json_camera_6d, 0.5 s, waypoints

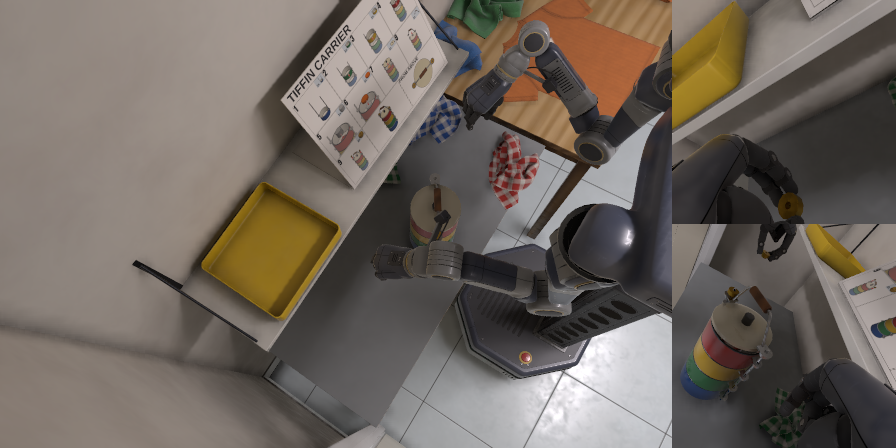R 367 -263 1286, 5 38 92, -83 53 -17, 24, tips 15 20 124, 15 74 125, 6 44 75, -10 40 66, -21 39 60. L 137 99 1198, 13 34 93, 94 26 -23, 15, tips 16 -33 124, 24 -64 125, 6 -62 125, -10 -43 56, -22 -41 51. Base. Camera 1484, -13 -34 -93
{"right": {"position": [0.367, -0.263, 1.286], "rotation": [0.553, 0.757, -0.347, -0.831, 0.529, -0.171], "gripper": 0.024, "thumb": [0.015, 0.020, 0.124], "index": [0.015, 0.074, 0.125], "middle": [0.006, 0.044, 0.075], "ring": [-0.010, 0.040, 0.066], "little": [-0.021, 0.039, 0.060]}, "left": {"position": [0.137, 0.099, 1.198], "rotation": [0.316, -0.906, 0.283, 0.940, 0.256, -0.227], "gripper": 0.015, "thumb": [0.016, -0.033, 0.124], "index": [0.024, -0.064, 0.125], "middle": [0.006, -0.062, 0.125], "ring": [-0.010, -0.043, 0.056], "little": [-0.022, -0.041, 0.051]}, "base": [0.000, 0.000, 0.000]}

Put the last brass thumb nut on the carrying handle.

{"right": {"position": [0.365, -0.269, 1.270], "rotation": [0.553, 0.757, -0.347, -0.831, 0.529, -0.170], "gripper": 0.024, "thumb": [0.015, 0.019, 0.124], "index": [0.015, 0.074, 0.125], "middle": [0.006, 0.044, 0.074], "ring": [-0.010, 0.040, 0.066], "little": [-0.021, 0.039, 0.059]}, "left": {"position": [0.134, 0.093, 1.182], "rotation": [0.316, -0.906, 0.283, 0.939, 0.257, -0.227], "gripper": 0.000, "thumb": [0.018, -0.046, 0.120], "index": [0.022, -0.055, 0.123], "middle": [0.006, -0.056, 0.123], "ring": [-0.011, -0.043, 0.056], "little": [-0.021, -0.041, 0.051]}, "base": [0.000, 0.000, 0.000]}
